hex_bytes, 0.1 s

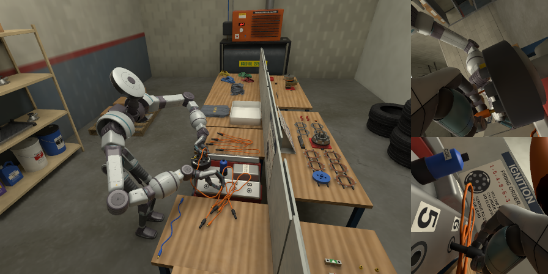R 59 1052 1093, 63 68 -39, 76 -43 48, 12, tips 21 38 154, 34 73 156, 10 68 155. L -35 962 1354, 56 9 -82, 81 16 57, 7, tips 21 -45 153, 33 -73 155, 9 -72 155. Base. Camera 1148, -2 52 85, 100 4 0

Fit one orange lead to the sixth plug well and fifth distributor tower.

80880480B800800800FFF80080080080080080080080080081B80180A800800800FFF800800800800800800800800800800800800
